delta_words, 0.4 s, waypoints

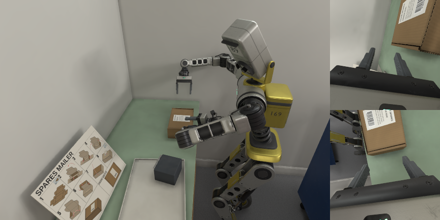R 105 678 1355, -6 90 -43, -99 0 14, 85. L 105 711 1013, -85 24 46, 25 97 -4, 50. Base. Camera 1641, -3 52 86, 100 5 0

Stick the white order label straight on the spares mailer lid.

R up 1 away 3 tipaway 0 L right 0
